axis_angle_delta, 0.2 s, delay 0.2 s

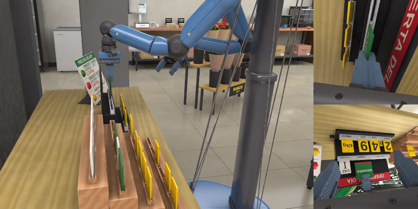R 345 -105 1057, 55 51 -66, -66 75 2, 94. L 605 70 1057, 0 0 -100, 98 20 0, 3. Base. Camera 401 1322 1383, -1 -94 -34, -100 1 2

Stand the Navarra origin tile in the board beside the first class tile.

right position: -0.1 0.1 0.0
left position: 0.4 -0.7 -0.3; rotation: 0.87 0.36 0.33 0.1; gripper: 0.0
base: 0.0 0.0 0.0
